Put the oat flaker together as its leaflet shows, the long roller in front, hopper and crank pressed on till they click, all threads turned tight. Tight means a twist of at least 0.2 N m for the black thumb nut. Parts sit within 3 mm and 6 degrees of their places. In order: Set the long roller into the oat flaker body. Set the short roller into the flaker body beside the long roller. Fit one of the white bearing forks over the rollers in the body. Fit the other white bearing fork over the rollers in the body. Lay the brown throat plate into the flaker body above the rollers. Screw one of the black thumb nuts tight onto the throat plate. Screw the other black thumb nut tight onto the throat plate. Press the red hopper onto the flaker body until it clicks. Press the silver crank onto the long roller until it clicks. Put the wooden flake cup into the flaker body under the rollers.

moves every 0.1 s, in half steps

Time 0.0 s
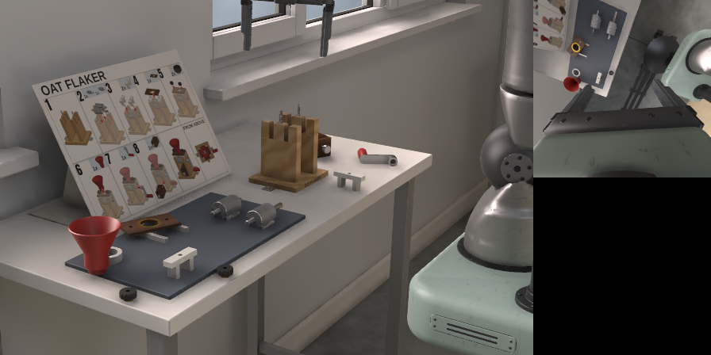C519 R505563596497599514599505488110e597507584

R500500500500500500460
R500514508500502500460
R497538522499504502460
R492564539498508506478
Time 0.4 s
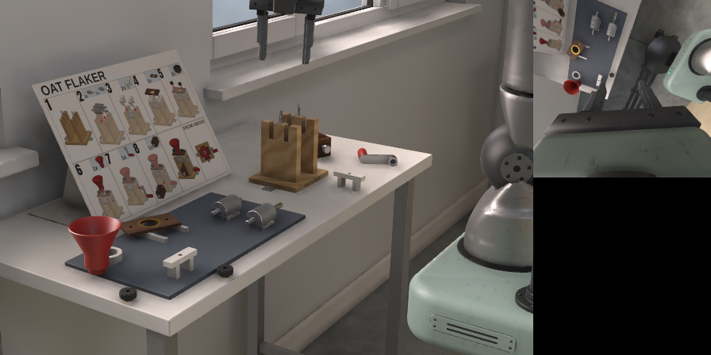C519 R505567599497599514599505486059e597507584

R490584551497512510500
R488596557496516513500
R490600560495518515500
R490600560498518514500
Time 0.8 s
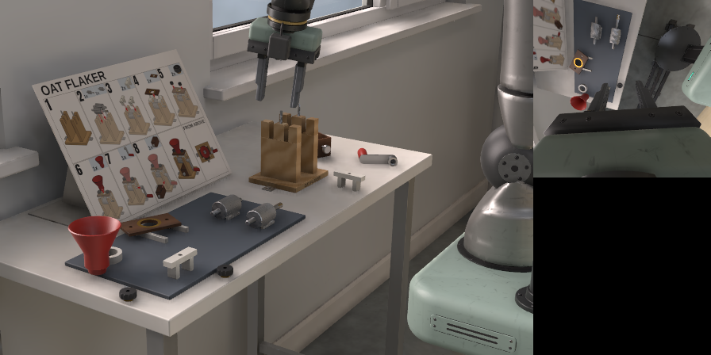C519 R502590612489599512595514473048e594507586

R490600560498520512500
R490600560496520507500
R490600560495520503500
R492600560496520501500
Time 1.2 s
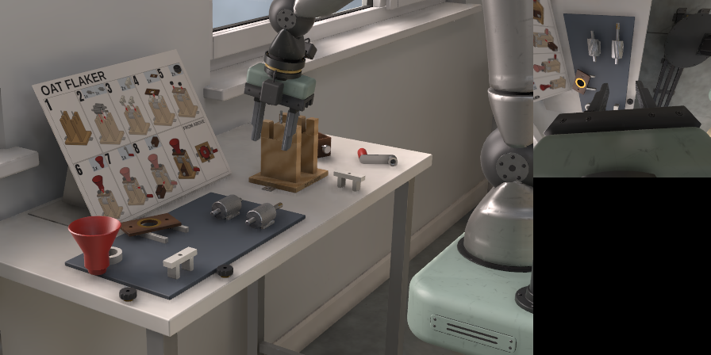C519 R500610624486598511590517460048e583509592

R494600559496520501500
R493598556496518501500
R490592551496514501500
R492578539497510501500
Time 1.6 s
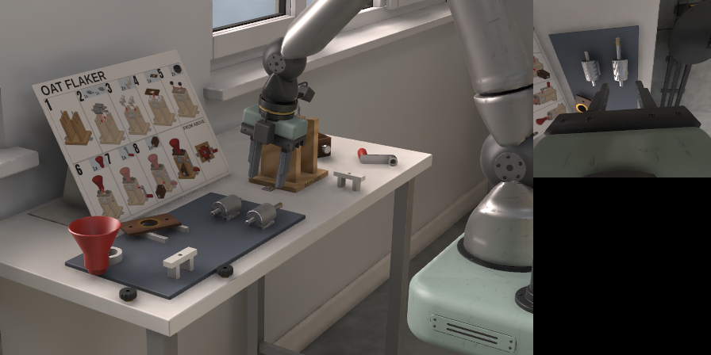C519 R498631636487599509584515448048e567514602

R495558524
R497536510
R497516503
hold
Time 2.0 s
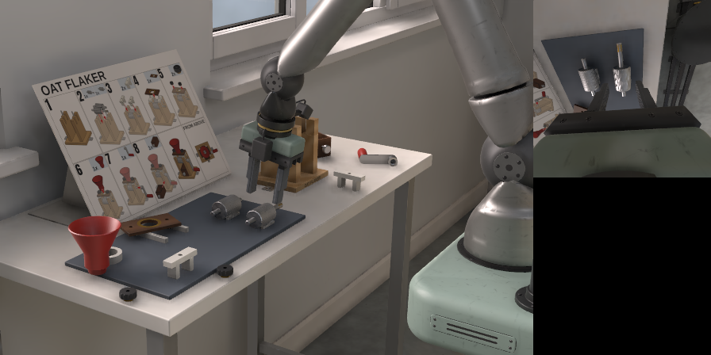C519 R497640640487599509583516446048e561517607

hold
hold
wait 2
R499524502
R497546503498498499500
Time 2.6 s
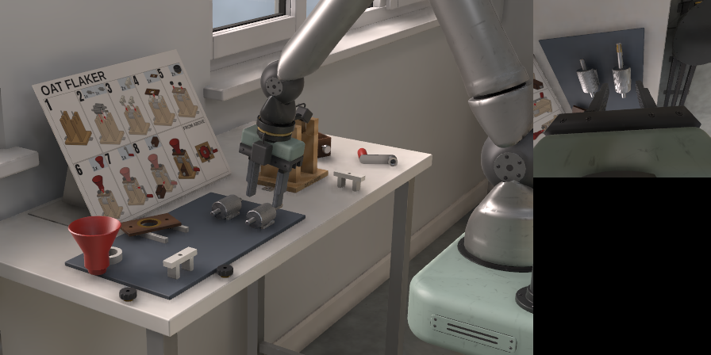C519 R497644640487599509583515446048e560518607

R494554505
R495544503
R496528501
R497512501
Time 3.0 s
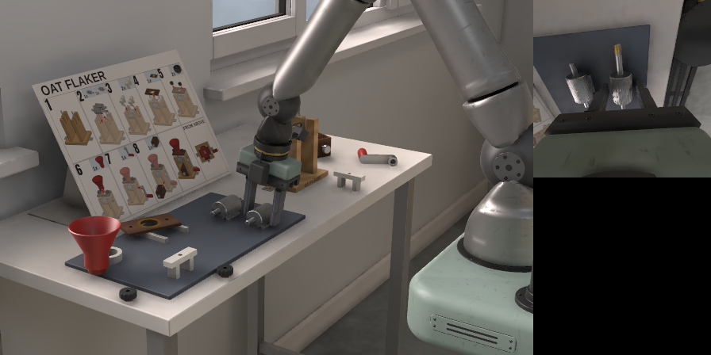C519 R496652640487599508583515447048e554522611

hold
hold
R500500500500500500479
hold
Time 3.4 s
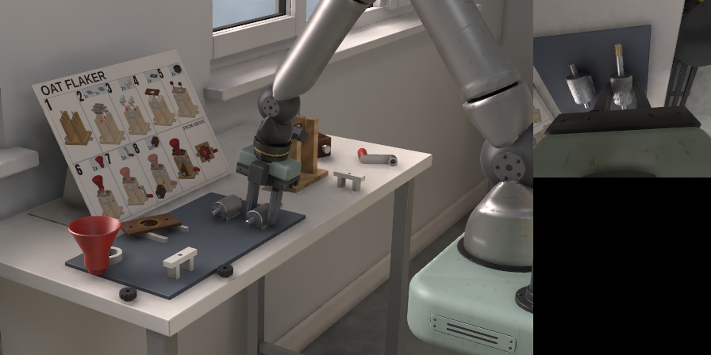C519 R496652640487599508583515447036e553522611

hold
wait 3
R501482503
R505460510501500503500
R513442533505500506500
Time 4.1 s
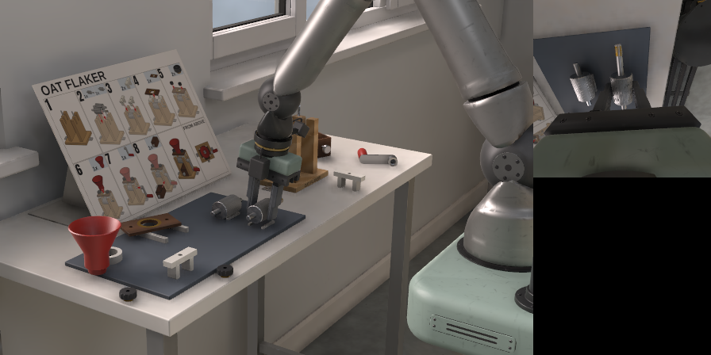C519 R496648641486599508583516447036e556521611

R523432560507500511500
R531428583514500517500
R534428592518502522500
R535430595521502521500
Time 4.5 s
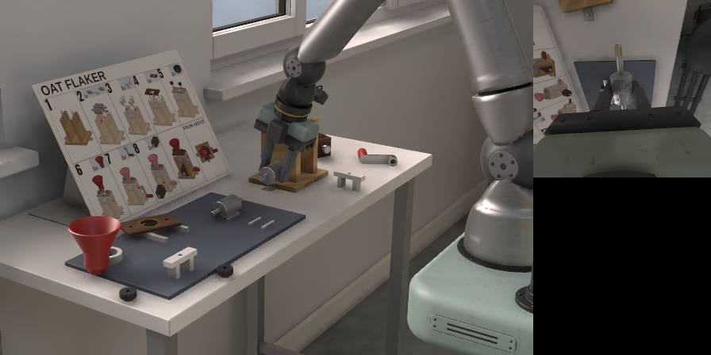C519 R502633658475595517580531449036e570515610

R539432598521502515500
R539432596516502509500
R538432594511502505500
R538436594506500508500
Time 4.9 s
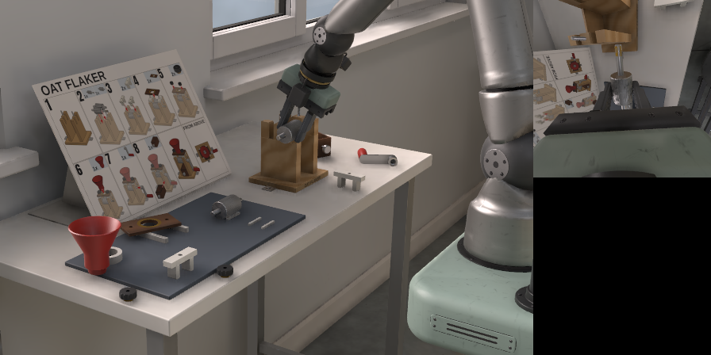C519 R511619679468590529577543452036e580512609

R533442594501498511500
R526458592500498513500
R514478584500500513500
R500506573503500511500
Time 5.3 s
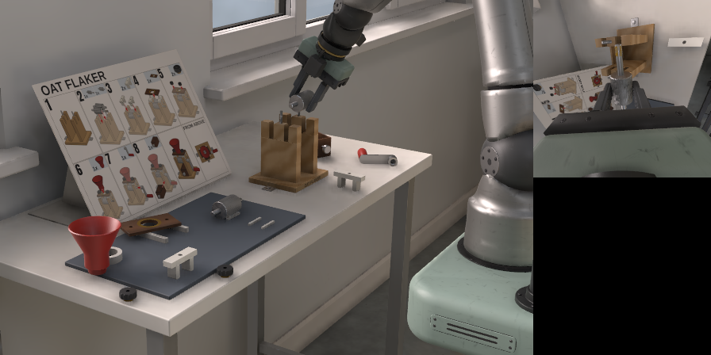C519 R516610697460587528574549453036e584514617

R490528564503500511500e492524558
R491538543502500507500
R495538522503500503500
R498524508
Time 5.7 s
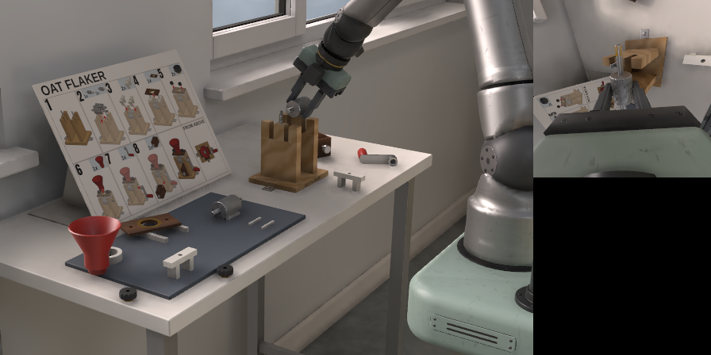C519 R514617709455584530570554454036e583518628

R499508502
hold
R501498498
hold
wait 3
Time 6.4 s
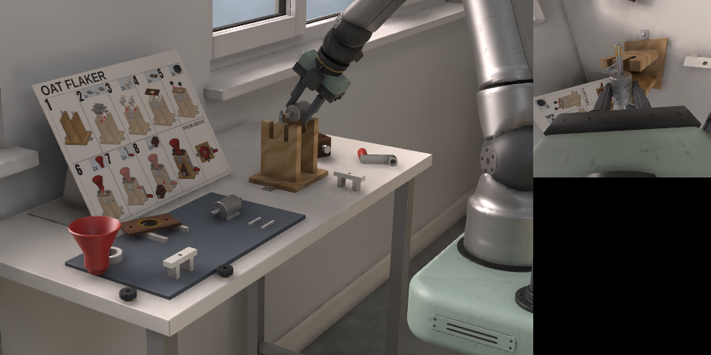C519 R514619709455584530570554454036e583519629

hold
R501498498499500502500
R499500497
R500502500
R500506500
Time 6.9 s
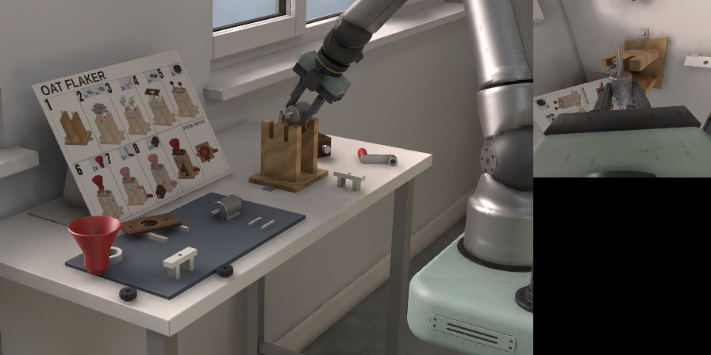C519 R514619709454584530570555454036e583519630

R500508500
R501508498
R501508498
R501508498
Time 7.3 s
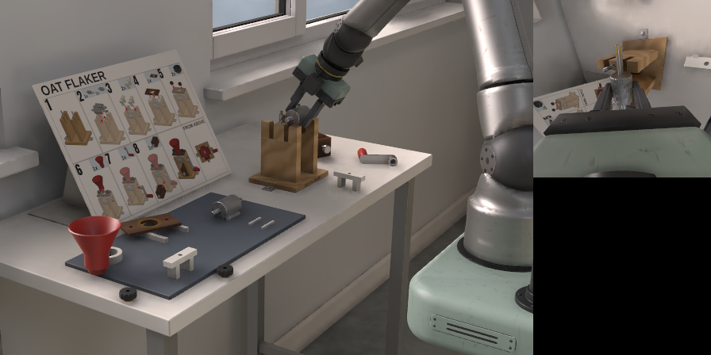C519 R514622709454584530570555454036e583520631

R500508500
R500508500
R500508500
R501508498
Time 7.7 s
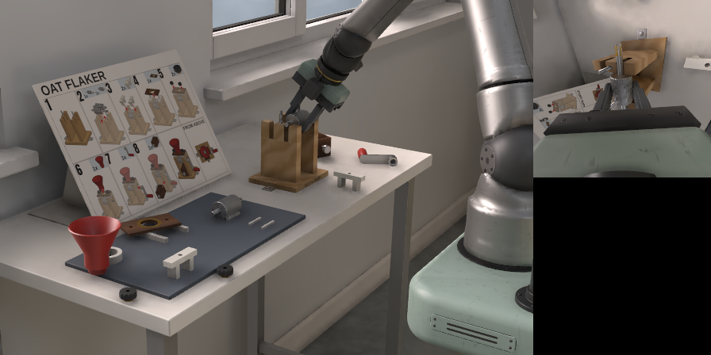C519 R514624709454584530570555454036e583521632

R501508498
R503510499
R504510499
R504508499
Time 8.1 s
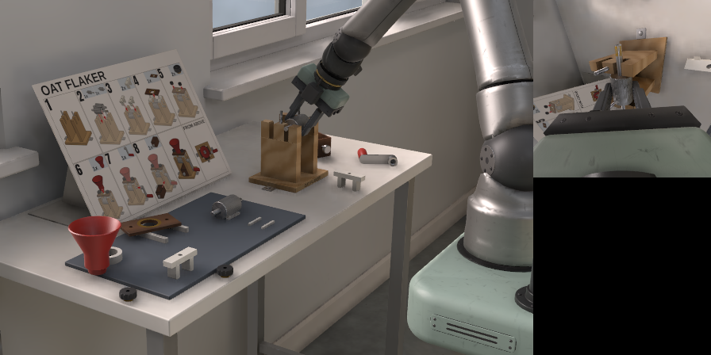C519 R514626709454584530570555454036e583521634

R504508499
R503510499
R503508499
R503508499
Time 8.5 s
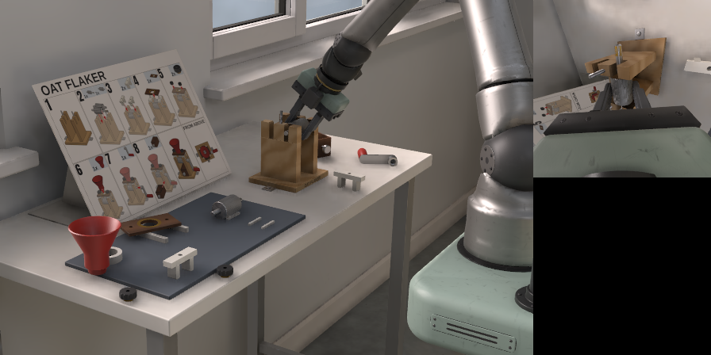C519 R514629709454584530570555454036e583522635

R503508499
R503508499
R503508499
R503510499
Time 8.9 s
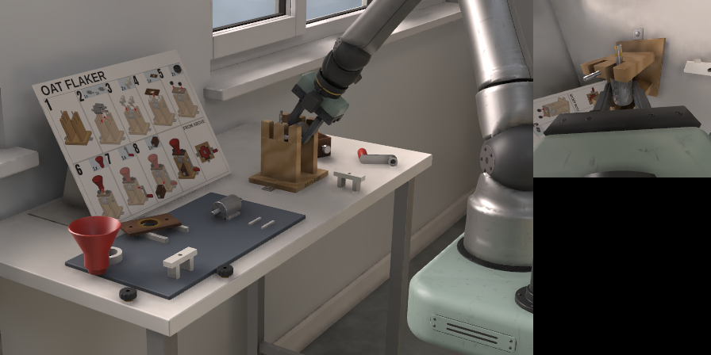C519 R514631709454584530570555454036e583523637

R503506499
hold
R503500499
hold
hold
R500498500500500500500
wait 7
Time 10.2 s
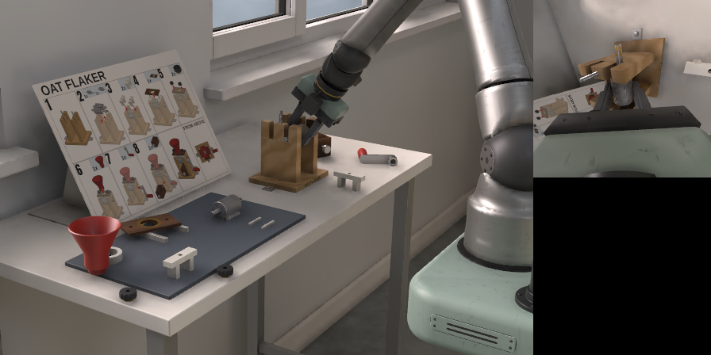C519 R514632709454584530570555454036e583524638

R500500500500500500510
hold
hold
hold
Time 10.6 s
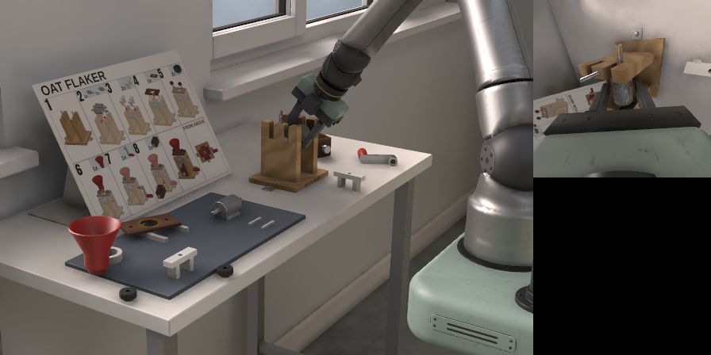C519 R514632709454584530570555454046e583524638

R503496497
R516476490
R527454479500498500500
R527440468503492497500
